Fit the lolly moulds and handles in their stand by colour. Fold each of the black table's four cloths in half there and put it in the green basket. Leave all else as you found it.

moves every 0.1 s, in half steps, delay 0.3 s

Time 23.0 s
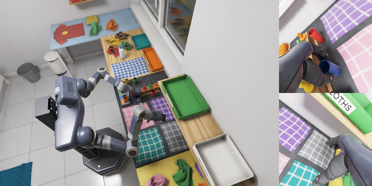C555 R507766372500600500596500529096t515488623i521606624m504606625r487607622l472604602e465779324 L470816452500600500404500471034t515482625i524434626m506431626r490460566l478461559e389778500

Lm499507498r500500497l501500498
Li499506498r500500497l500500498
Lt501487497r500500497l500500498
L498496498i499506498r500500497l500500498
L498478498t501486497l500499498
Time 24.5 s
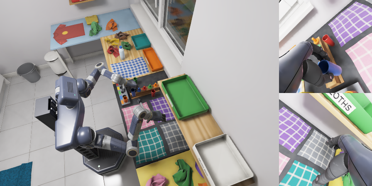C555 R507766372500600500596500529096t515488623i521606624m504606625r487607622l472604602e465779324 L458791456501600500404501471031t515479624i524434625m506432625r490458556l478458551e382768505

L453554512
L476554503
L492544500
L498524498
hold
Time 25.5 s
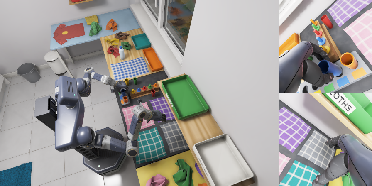C555 R507766372500600500596500529096t515488623i521606624m504606625r487607622l472604602e465779324 L438804462500600500404500471031t515478624i524434625m506432625r490457556l478458551e358780504

L498530498
L498528498
L498522500
L498516500
hold
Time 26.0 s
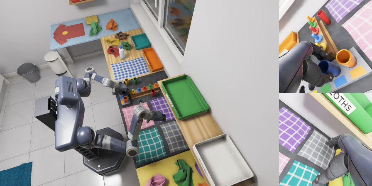C555 R507766372500600500596500529096t515488623i521606624m504606625r487607622l472604602e465779324 L439812462498600504404499471031t515478624i524434625m506432625r490457556l478458551e358782504

L498506498
hold
hold
Lt501487498i499505499m500507498
Lt500496500i500502500m500502500
Lt500501500i500499500m500499500
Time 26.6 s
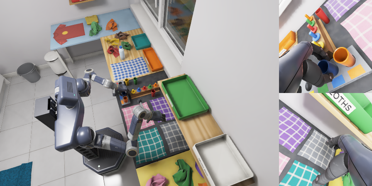C555 R507767372500600500596500529096t515488623i521606624m504606625r487607622l472604602e465779324 L439815462498600504404500471030t515478624i524434625m506432625r490457556l478458551e357784503

Lt500502500i500498500m500498500
Lt500503500i500496500m500497500
Lt500504500i500495500m500496500
Lt500511500i500486500m500487500r500502504l501502502
Lt500511500i500484500m500486500r500501503l500501503
Lr500502507l501502506
Lr500501504l500501503
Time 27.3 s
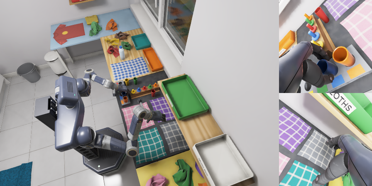C555 R507766372500600500596500529096t515488623i521606624m504606625r487607622l472604602e465779324 L439816462498600504404499471038t515482624i524430625m506428625r490457556l478458551e357784502

Li500498500l501502503
Lr500500502l500501503
Lr500500502
Lr500500502
Lr500500502
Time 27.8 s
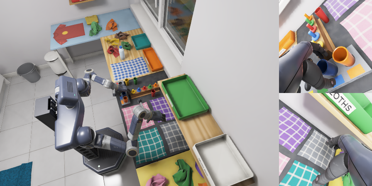C555 R507766372500600500596500529096t515488623i521606624m504606625r487607622l472604602e465779324 L439815462498600504404499471064t515493624i524414625m506414625r490459562l479461557e357784502

hold
Lr500501501
L498496500
L498478500
L500456500
L502436502e527462517
L506430510
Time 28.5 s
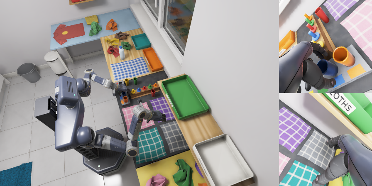C555 R507766372500600500596500529096t515488623i521606624m504606625r487607622l472604602e465779324 L439815462498600504404499471064t515493624i524414625m506414625r490460566l478461559e357784502

L522450539
L539478570498500500500
L548494588
L551498592498498498500
L548498590498500496500e500496500
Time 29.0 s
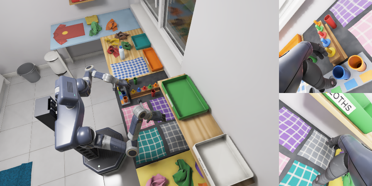C555 R507766372500600500596500529096t515488623i521606624m504606625r487607622l472604602e465779324 L443801468498600504404499471064t515493624i524414625m506414625r490460566l478461559e361776506

L548498588498500496500e508492502
L548498588e518494503
L548502584500500498500e526494503
L542516572500500498500
L531532553
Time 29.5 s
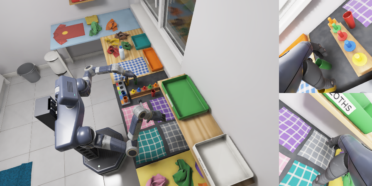C555 R507766372500600500596500529096t515488623i521606624m504606625r487607622l472604602e465779324 L458800495499600500404499471064t515493624i524414625m506414625r490460566l478461559e362775506

L513550527
L502556506
L498552498
L498540496e494520492
L498522498e496508496
